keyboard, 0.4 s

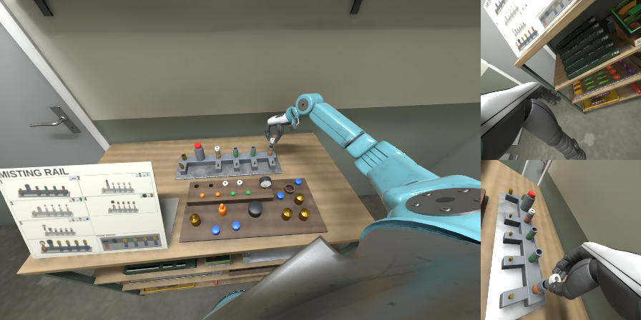R 148 451 579, 0 100 0, -73 0 68, 14, tips 15 32 125, 24 61 126, 7 60 126. L -399 686 -188, 0 100 0, 50 0 -87, 96, tips 15 12 123, 21 -106 124, 4 -106 125. Base. Head -30 46. Camera 1440, 0 71 70, 100 0 0

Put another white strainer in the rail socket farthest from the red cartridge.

R> f15 w1 k1 j1 x14
